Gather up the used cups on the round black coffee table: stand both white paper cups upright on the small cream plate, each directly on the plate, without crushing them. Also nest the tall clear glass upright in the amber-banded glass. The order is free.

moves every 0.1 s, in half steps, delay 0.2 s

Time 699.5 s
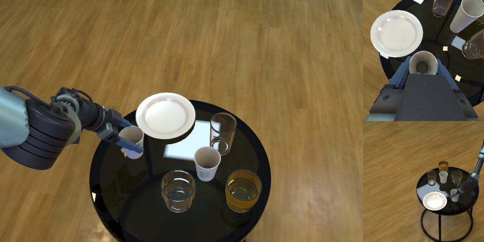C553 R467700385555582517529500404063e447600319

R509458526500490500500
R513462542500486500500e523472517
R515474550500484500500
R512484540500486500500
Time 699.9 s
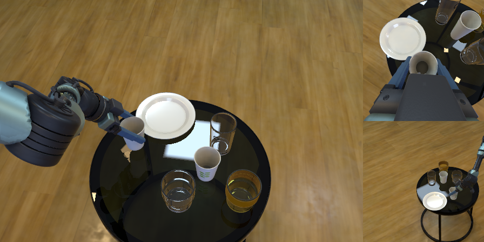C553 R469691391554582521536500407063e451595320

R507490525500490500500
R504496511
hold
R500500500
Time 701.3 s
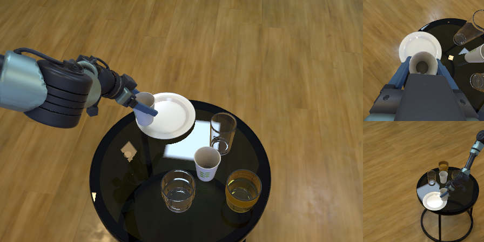C553 R475688410548582532556500417063e454590333

R510516535500486500500e491504529
R507522525500490500500e488508526
R503528516500494500500e484514521
R501530508
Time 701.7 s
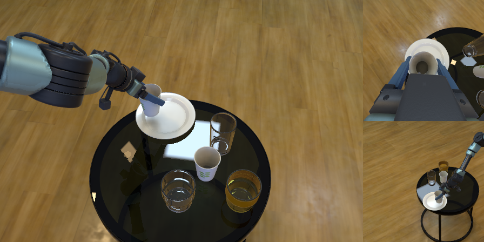C553 R478691420544582537564500423063e453590340

R501526504
R501520502
R500514500
R500508500
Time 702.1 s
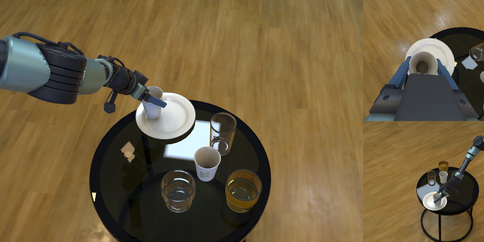C553 R478697421544582538566500425063e449594343

R500504500
R500502500500500500517
hold
hold
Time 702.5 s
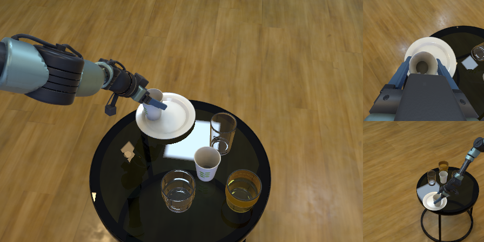C553 R478699421544582538566500425064e448595343

hold
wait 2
R500486500
R500468500
R504442499e534462482
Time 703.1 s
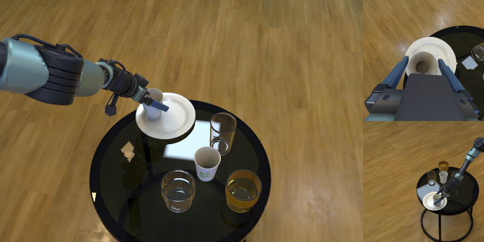C553 R478699421543582538566500425080e449594342

R508424493500502500500e542448475
R530428477500508500500e537454468
R554444460499514498500e528464460
R570462447501520497500e521472457
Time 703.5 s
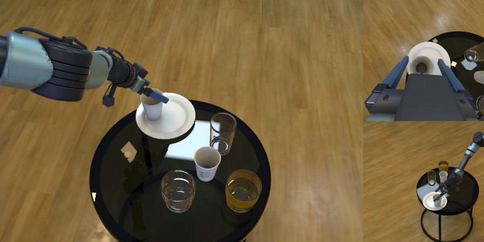C553 R480685420544581538565500424080e457585336

R579474440501522497500e515480459
R584484436501522497500e512484462
R584494436502520499500e507490466
R582502437501520497500e501498474
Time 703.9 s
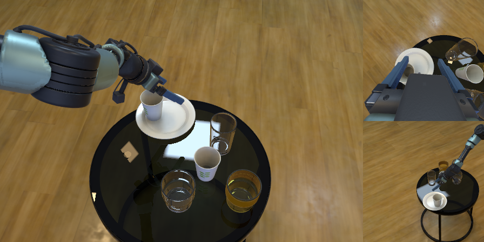C553 R496677408551580531553500415080e460580327

R580506438501522497500e500502481
R569508444501520497500e498504488
R562506453501516497500
R542504468499512498500
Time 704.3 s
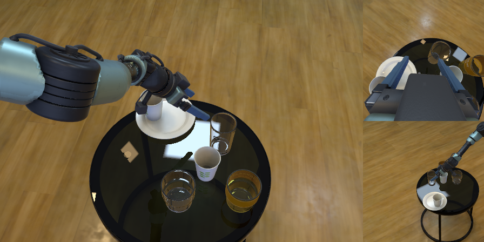C553 R514678394556579523538500408080e460580323

R524504479
R510502492500502500500
R503500497
hold
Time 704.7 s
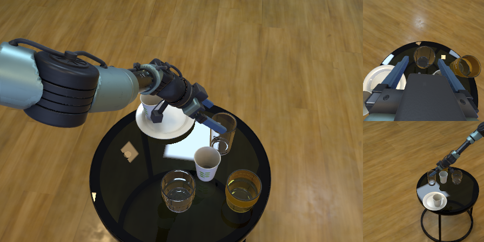C553 R522679387559579519531500405080e460580322

R500500500
R503502501
R508512504
R515522505
R522530507
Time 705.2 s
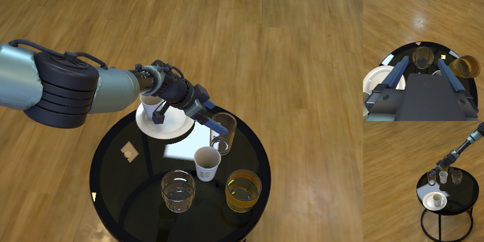C553 R522679387559579519531500405080e460581323

R526534508
R522530509
R517522507
R512516504
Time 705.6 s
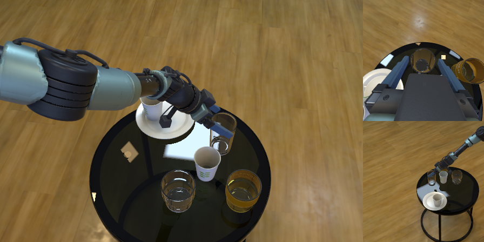C553 R527686389558579519531500405080e456587332

R507510502
R504504501
hold
hold
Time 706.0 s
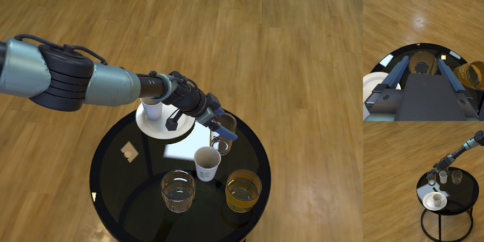C553 R530689390559579519531500405080e454589336

R500500500500500500488
hold
hold
hold
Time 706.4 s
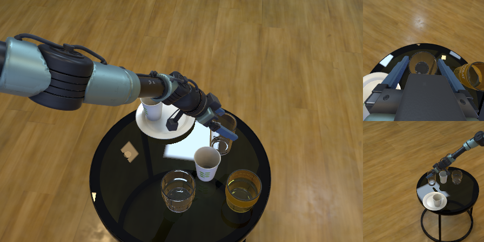C553 R530689390558579519531500405072e454589336

hold
R499500498500502500495
hold
R500500500500500500500
hold
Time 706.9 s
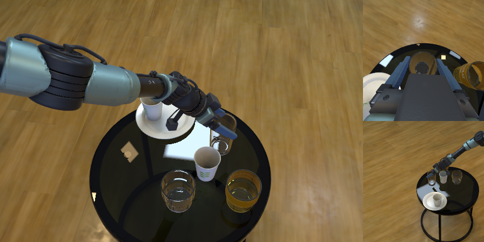C553 R530689390559579519531500405072e454589336

R500498500
R500488500
R502474499e519476481
R502452495e530458466
R504430486500502500500
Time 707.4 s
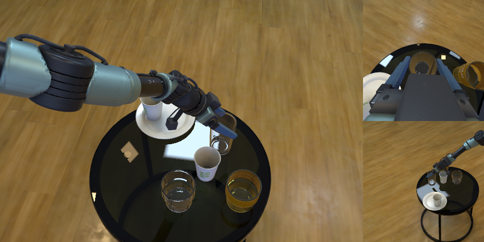C553 R530686390559579519531500405072e456587334

R507412476500504500500
R508404468500504500500e529430437
R511406454500506500500e522428435
R517418439500508500500e513436434
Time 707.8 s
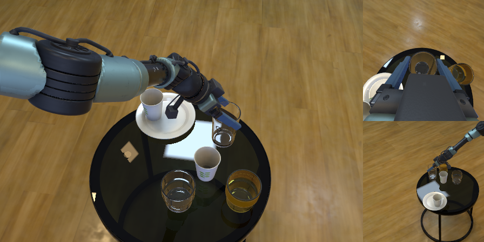C553 R531669385559579518529500404072e463573321

R521446421500508500500e504456435
R524476407500508500500e494476434
R527502401500510500500e489492445
R525516404500510500500e488502455
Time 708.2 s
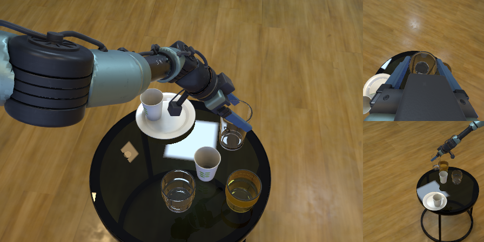C553 R535657368560579514523500403072e464563306

R519520421500508500500e487506462
R514516438500506500500e491508475
R510512456e491510480
R508508474499502498500e493512487
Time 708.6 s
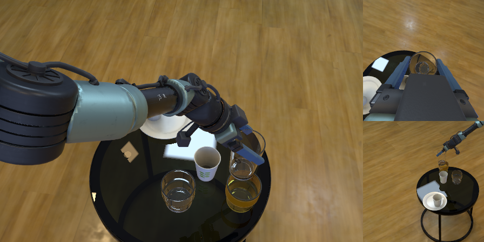C553 R539660350561579511517500401072e461564298

R504502488e495508491
hold
hold
hold
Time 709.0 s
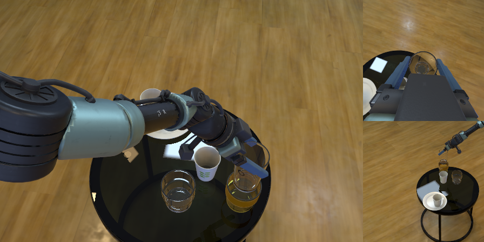C553 R540662346561578510516500401072e460566296

R498510501
R498522501501500502500
R501534502
R500544500
R498546501
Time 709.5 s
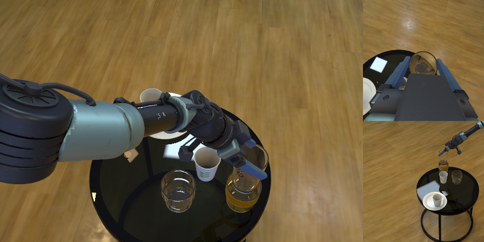C553 R540665346561579510516500401072e460570298

R498542501
R500534500
R500528500
R500526500
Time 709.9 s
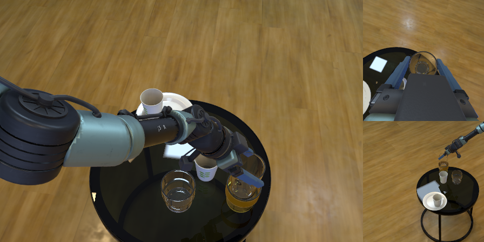C553 R540675346561579510516500401072e458577302

R500526500
R500526500
R500524500
R498520501
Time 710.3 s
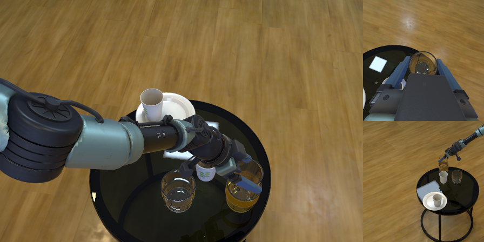C553 R540682346561579510516500401072e457582305

R497518499
R500512500
R500506500
R500502500
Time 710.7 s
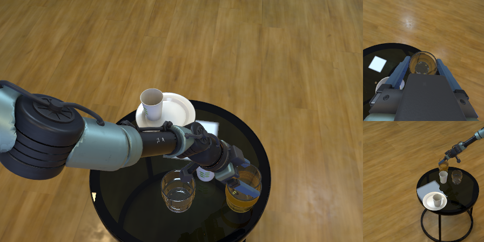C553 R540686346561579510516500401072e456585308

R500502500500500500510
hold
hold
hold
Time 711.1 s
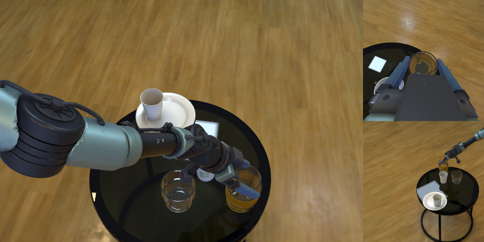C553 R540687346561579510516500401080e456586308

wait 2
R491488499
R480474497
R466454493
R452442496
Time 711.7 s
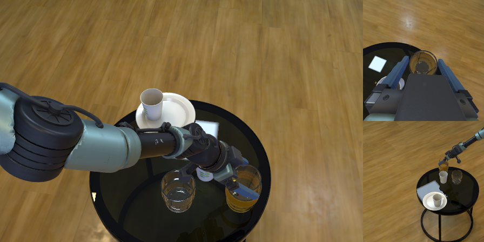C553 R538684346561579510516500401080e456584304

R439462513500494500500
R432492535500490500500
R431524552499486503500
R437544561499484503500e493530522
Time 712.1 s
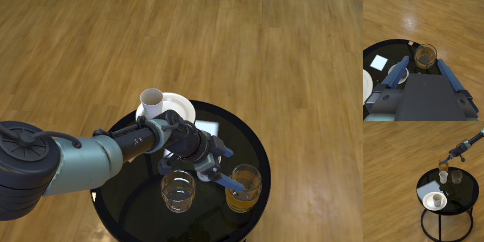C553 R525676349560579512520500402080e453581292

R444546558500484500500e495532527
R452538551500486500500
R464528536501490502500
R480518520
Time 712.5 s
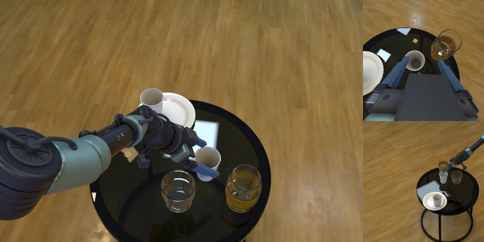C553 R512685362558579519531500405080e451588296

R491508510500498500500
hold
hold
hold
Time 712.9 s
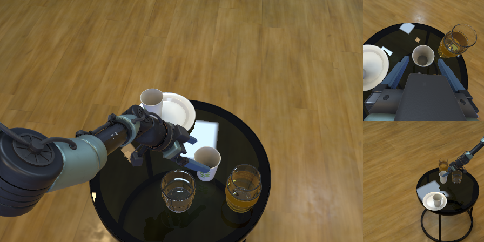C553 R510688365557579520533500406080e450590298

R507508502
R514518504
R520528508
R524534508
R523534511
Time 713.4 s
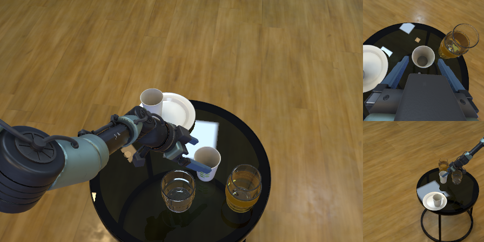C553 R512690365557580520533500406080e450592301

R522530509
R517524507
R512518504
R508510504
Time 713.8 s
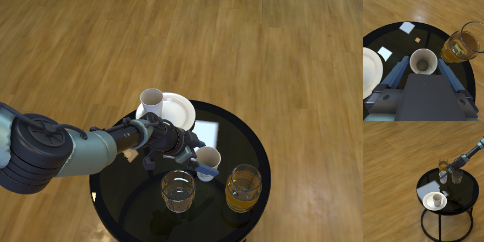C553 R517698367557580520533500406080e450596310

R505506502
R503504501
hold
hold
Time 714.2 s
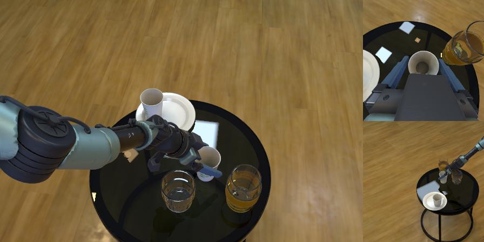C553 R519700368557580520533500406080e449597312

R500500500499500503483
hold
R500500500500500500500
hold
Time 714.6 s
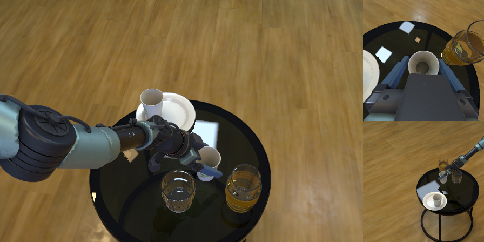C553 R519700368556580520533500406069e450596313

hold
R500500500
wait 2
R500490500
R499478504
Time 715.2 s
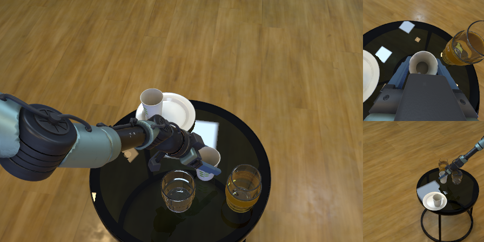C553 R519700368556580520533500406063e450596313

R492464520e516478490
R484458538e516476498
R477464555e514486514
R474474564e507496527
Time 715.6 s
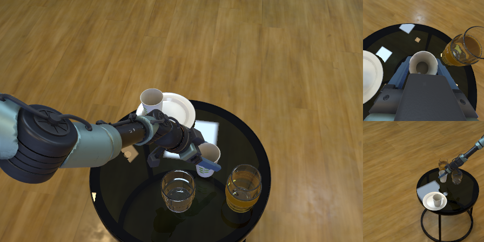C553 R517694371557580520533500406063e452592311

R480484552e503500527
R488492532e502502518
R495496515
hold
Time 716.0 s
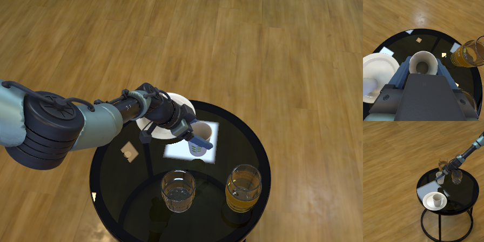C553 R513689383556580520533500406063e453592316

hold
hold
R495500515
R488498532500502500500
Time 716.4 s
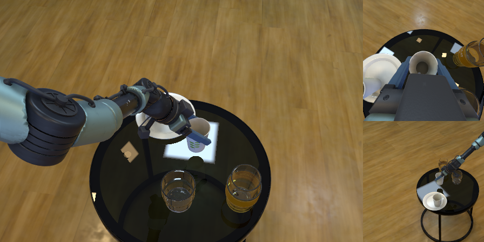C553 R512689384557580520533500406063e454592316

R477496555
R470494572e497506556
R468498577e493504564
R470500572499502498500e487508566
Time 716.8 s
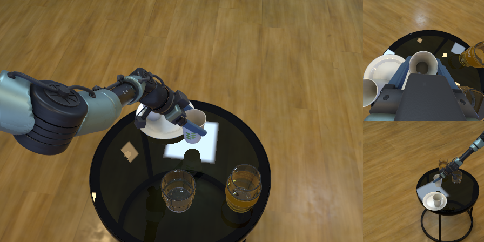C553 R508688395557580520532500405063e453593324

R473506567e482510564
R476512559e481508560
R479516550e477508555
R481520543e473510550
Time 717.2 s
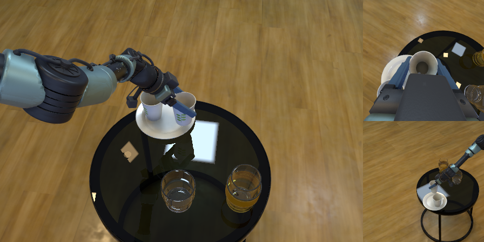C553 R502689410557580519531499405063e449595339

R484526527e472512542
R490530514e475512532
R496528506
R495522504
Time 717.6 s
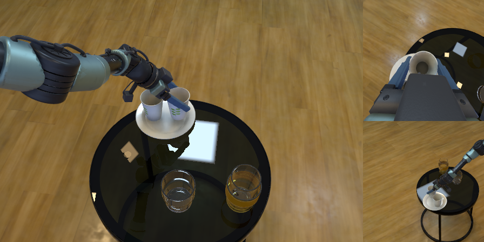C553 R499695417557580519531499405063e443597349

R496514501
R497510499
hold
R500500500500500500517
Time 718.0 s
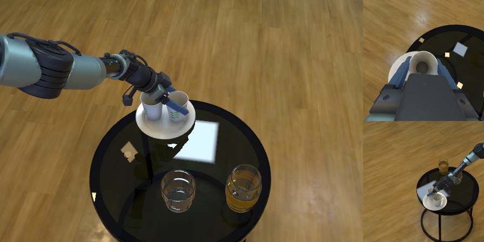C553 R498699417557580519531500405063e440599351

hold
hold
hold
hold
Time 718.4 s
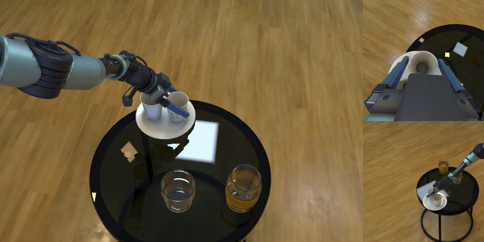C553 R498699417557580519531500405080e440599351

hold
R496492499
R486482496
R473464490
R464448487
R459436485e537480442
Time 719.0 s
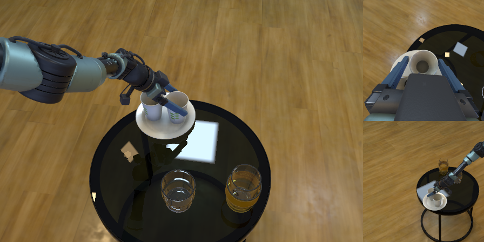C553 R494694416557580519532500405080e444598345

R458430483e533476450
R466432487e526478461
R478440491e520480474
R486458496e514484485
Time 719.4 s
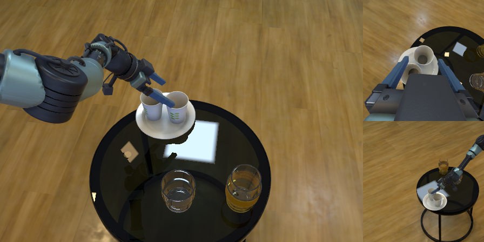C553 R486679413557580519532500405080e451594334

R493474498
hold
R500498500
R500500500
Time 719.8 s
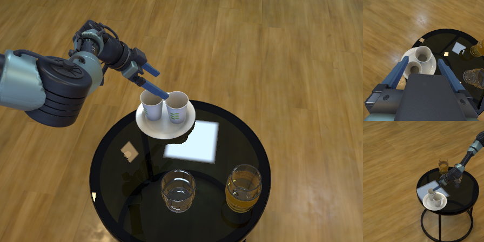C553 R484673412557580519532500405080e453591331

hold
hold
hold
hold
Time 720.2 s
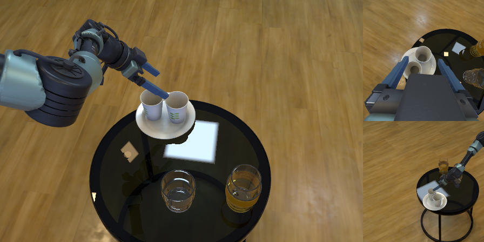C553 R484672412557580519531500405080e453591332

hold
hold
hold
hold
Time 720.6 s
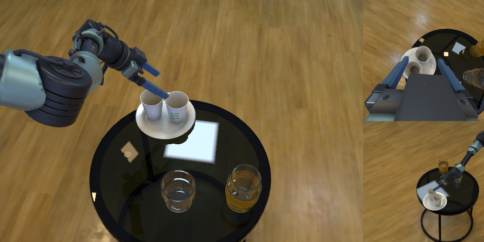C553 R484672412557580519531500405080e453591332

done
